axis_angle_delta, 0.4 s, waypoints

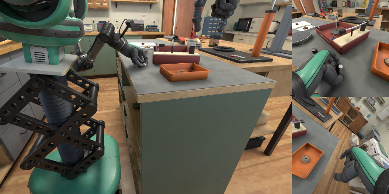R 502 -307 1045, -1 1 -100, 100 -1 -1, 35, tips 15 12 124, 15 81 126, 6 43 74, -10 40 66, -21 39 60. L 392 -32 859, 44 -35 -83, -62 -78 0, 3, tips 18 -33 106, 18 -58 108, 7 -45 62, -10 -43 56, -22 -42 51. Base. Camera 233 -687 1057, 21 86 -47, 97 -24 1

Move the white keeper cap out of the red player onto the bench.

right position: 0.0 0.0 0.0; gripper: 3.5; thumb: 0.0 0.0 0.0; index: 0.0 0.0 0.0; middle: 0.0 0.0 0.0; ring: 0.0 0.0 0.0; little: -0.1 0.0 0.0
left position: 0.0 0.0 -0.2; gripper: 0.0; thumb: 0.0 -0.5 -0.2; index: 0.1 0.7 -0.4; middle: 0.0 0.0 0.0; ring: 0.0 0.0 0.0; little: 0.0 0.0 0.0
base: 0.0 0.0 0.0
